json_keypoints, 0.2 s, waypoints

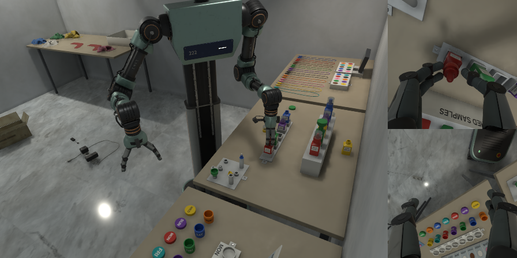R 410 -387 222, 0 0 -100, -21 98 0, 126, tips 0 -75 146, 12 74 147, -12 74 147. L 306 231 101, 4 0 -100, -92 39 -4, 33, tips 0 25 145, 12 -25 146, -12 -25 146. Base. Camera 1266 -302 897, -82 14 -55, 23 97 -9
{"right": {"points": [409.7, -387.0, 342.0, 425.6, -458.4, 222.1, 394.4, -315.7, 221.9], "thumb": [0.0, -74.9, 145.6], "index": [11.5, 73.7, 146.7], "middle": [-11.5, 73.7, 146.7]}, "left": {"points": [301.0, 231.3, 221.2, 281.4, 241.6, 100.3, 330.4, 220.7, 102.4], "thumb": [0.0, 25.5, 145.0], "index": [11.5, -24.7, 146.3], "middle": [-11.5, -25.0, 146.1]}, "base": [0.0, 0.0, 0.000]}

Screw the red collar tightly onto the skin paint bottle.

{"right": {"points": [409.4, -386.8, 342.1, 424.0, -458.6, 222.2, 395.1, -315.3, 222.0], "index": [11.5, 73.6, 146.8], "middle": [-11.5, 73.6, 146.8]}, "left": {"points": [302.2, 228.5, 221.1, 280.1, 228.4, 100.2, 332.8, 233.2, 102.1], "thumb": [0.0, 25.6, 145.0], "index": [11.5, -24.0, 146.2], "middle": [-11.5, -24.5, 146.0]}, "base": [0.2, 0.1, 0.000]}
